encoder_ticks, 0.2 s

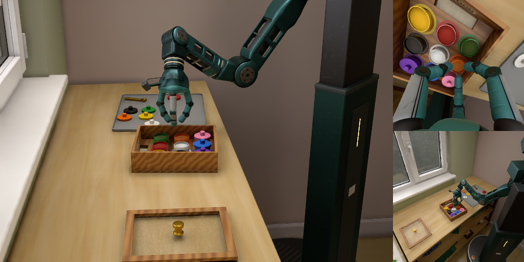R joints -65 31 95 36 -103 133, 218 453 103, 0 0 -100, 63 -78 0, 27, tips 0 -22 153, 19 11 152, -19 11 152. Torso joints 704. Base. Camera -879 1620 710, 61 -70 -37, -76 -65 0
1306,2404,3134,2463,874,3556,27,0,-22,153,19,11,152,-19,11,152,704,0,0,2048

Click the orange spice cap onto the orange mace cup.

1374,2408,3125,2449,888,3562,27,0,-23,153,19,11,152,-19,11,152,704,0,0,2048
